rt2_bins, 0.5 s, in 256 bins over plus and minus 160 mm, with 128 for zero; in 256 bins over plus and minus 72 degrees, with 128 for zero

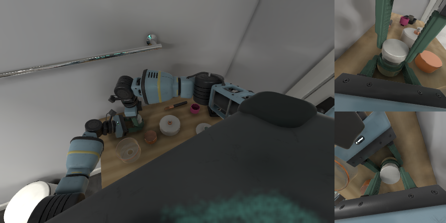R 529 -78 63, 0 0 -100, 91 -42 0, 49. L 529 -75 14, -7 -92 -39, -100 8 0, 61. Base. Head -30 52. Camera 137 -38 581, 53 -31 -79, -50 -86 0

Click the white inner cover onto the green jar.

0 128 126 126 128 128 157 165 128 128 128 128 128 128 136 128 128 128 128 128
